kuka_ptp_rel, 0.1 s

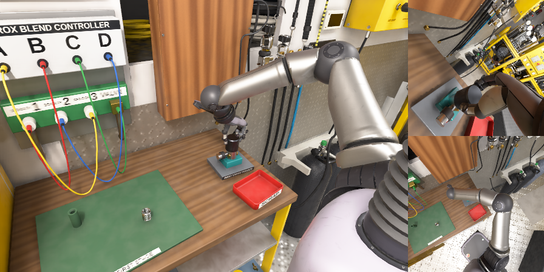R joints 137 42 27 99 -83 -90 141, 465 -324 112, -1 0 -100, -25 -97 1, 37, tips 17 14 104, 20 64 105, 4 63 105, -8 34 52. Torso joints 778. Base. Camera 96 239 553, 56 -63 -54, -74 -67 3

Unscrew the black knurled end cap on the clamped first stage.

PTP_REL {A1 2.88, A2 3.52, A3 -1.28, A4 4.42, A5 -6.06, A6 3.32, A7 -6.78}
GRIP(21.8)
SET_thumb({thumb_x -0.4, thumb_y 2.6, thumb_z -1.1})
SET_index({index_x -0.1, index_y -1.6, index_z -0.1})
SET_middle({middle_x 0.0, middle_y -1.3, middle_z -0.1})
SET_ring({ring_x 0.0, ring_y 0.0, ring_z -1.0})
